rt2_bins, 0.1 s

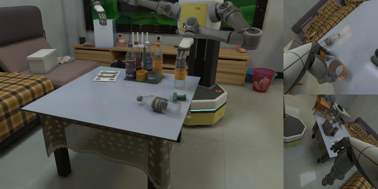R 434 -688 806, -3 0 -100, 39 92 -1, 99, tips 9 -7 133, 25 109 135, 6 109 135, -12 109 131. L 591 209 656, 0 0 -100, -96 -27 0, 60, tips 14 -20 133, 24 -100 138, 6 -93 135, -11 -96 131. Base. Camera 1716 892 1022, -68 -61 -40, -66 75 0

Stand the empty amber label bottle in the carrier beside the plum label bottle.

0 128 128 128 128 128 128 10 128 128 128 128 128 128 128 128 128 128 128 128 127 128 136 128 128 128 145 128 128 128 128 128 128 128 128 128 128 128 128 128 128 128
